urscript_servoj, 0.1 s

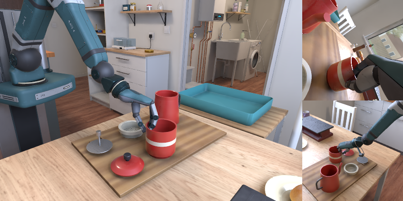R joints 6 30 119 -25 -26, 647 -60 843, 33 -29 -90, 93 25 26, 3, tips 15 38 125, 21 55 126, 4 57 126. Torso joints 534. Camera 888 -608 1162, -36 87 -35, 92 39 2
servoj([0.0997, 0.5291, 2.0725, -0.4315, -0.4463])
rq_move(246)
set_thumb([0.015, 0.038, 0.125])
set_index([0.021, 0.055, 0.126])
set_middle([0.004, 0.057, 0.126])
set_torso([0.534])

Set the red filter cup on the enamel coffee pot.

rq_move(255)
set_thumb([0.016, 0.048, 0.121])
set_index([0.020, 0.047, 0.123])
set_middle([0.004, 0.051, 0.124])
